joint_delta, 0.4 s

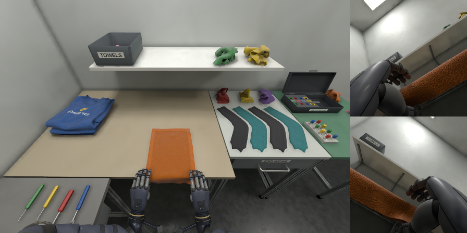R joints 10 26 -83 77 73 86 -47, 407 -79 -6, 96 13 -24, 24 3 97, 60, tips 15 9 125, 21 84 125, 4 84 126, -13 85 122, -28 87 109. L joints 20 31 -98 79 -95 -95 134, 414 127 -7, 96 -11 -24, -24 3 -97, 60, tips 15 -9 124, 21 -84 125, 4 -84 125, -13 -85 122, -27 -87 109. Torso joints 739. Base. Head 0 43. Camera 134 0 656, 73 0 -68, 0 -100 0

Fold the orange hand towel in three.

R481516498539489506476500t500500500i500500500r500499500l500500500 L482520493547482485469499t500500500i500500500m500500500r500500500 B500500500 E501500
